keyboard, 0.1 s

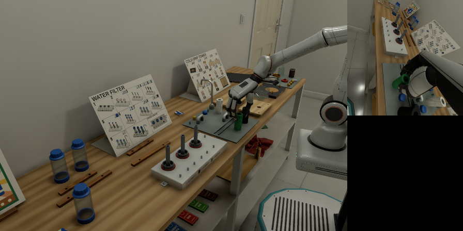R 340 641 1297, 0 100 1, -96 0 -27, 29, tips 22 41 176, 34 91 178, 9 92 178, -14 58 81, -31 59 74. Base. Camera 1517, 0 44 90, 100 0 0

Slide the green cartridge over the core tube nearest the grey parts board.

> a6 r11 s4 x15 index -1 -1 -1 middle 0 -1 0 ring 0 2 -1
